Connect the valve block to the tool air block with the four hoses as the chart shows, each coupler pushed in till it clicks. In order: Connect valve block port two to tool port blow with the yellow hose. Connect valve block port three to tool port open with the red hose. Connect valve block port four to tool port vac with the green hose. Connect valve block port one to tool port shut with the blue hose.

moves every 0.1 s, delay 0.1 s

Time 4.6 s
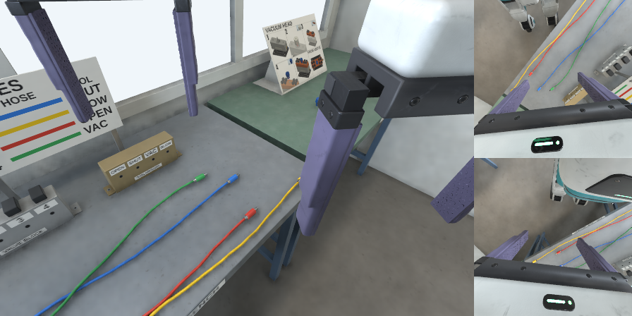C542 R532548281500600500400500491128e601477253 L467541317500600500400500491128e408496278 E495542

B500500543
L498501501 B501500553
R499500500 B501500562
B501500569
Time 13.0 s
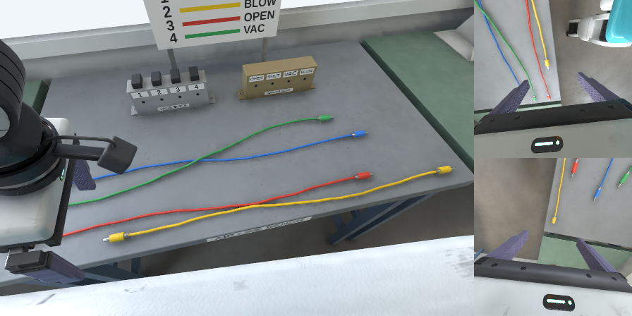C557 R622577315519598510473495596128e634516237 L438589276476597495520500402128e406472256 E493557

R509523500498505497500e502516508
R506519500498504497500e502514506
R504515500499503498500e501511505
R503511500499502498500
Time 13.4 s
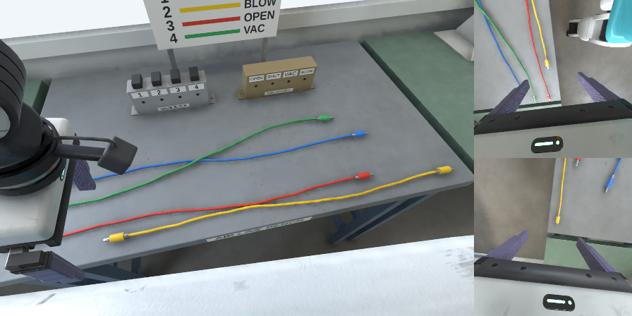C557 R626587315523597506481499598128e635523240 L438589276476597495520500402128e406472256 E493557

R502506500
hold
L500500500500499500500
R500500500
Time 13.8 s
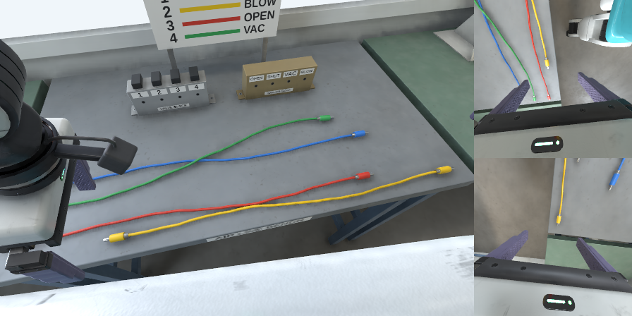C557 R627589315524597505482500598128e635525241 L438589276476597495521500402128e406472256 E493557

hold
hold
L500500501500501500500
L502501502500503499500
L505503505501505497500
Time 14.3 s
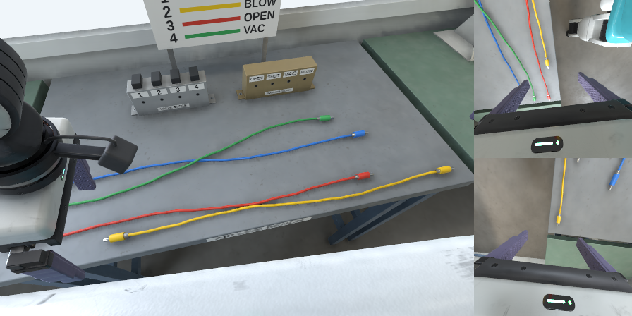C557 R627589315524597505482500598128e635525241 L439590276476597495520500402128e406472256 E493557

L508505509502508495500
L510506512502511494500
L514507515503515492500
L518507518504518490500
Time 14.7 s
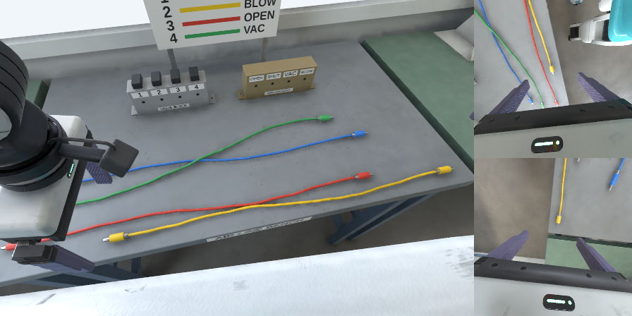C557 R627589315524597505482500598128e635525241 L442592280483599500506501400128e404474257 E493557

L521507520506520488500
L524506522508523487500
L527505523509526487500e478521504
L530502525512528487500e477524504
